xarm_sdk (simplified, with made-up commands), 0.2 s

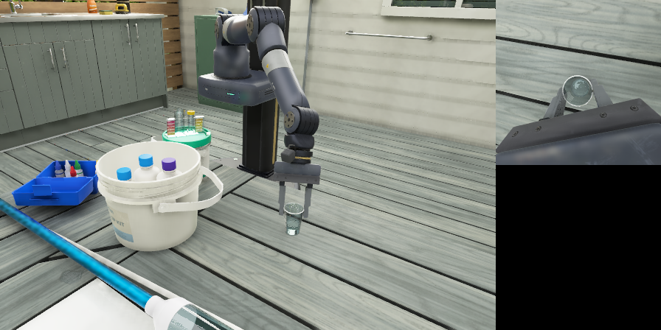R 514 551 60, 36 18 -92, 45 -89 0, 49. Camera 1178 876 527, -74 -52 -43, -58 81 2
arm.set_servo_cartesian([513.8, 551.1, 59.6, 180.0, -23.6, 27.0])
arm.set_gripper_position(375)

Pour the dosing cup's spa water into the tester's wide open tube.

arm.set_servo_cartesian([512.6, 550.8, 67.3, 179.9, -23.7, 27.0])
arm.set_gripper_position(348)
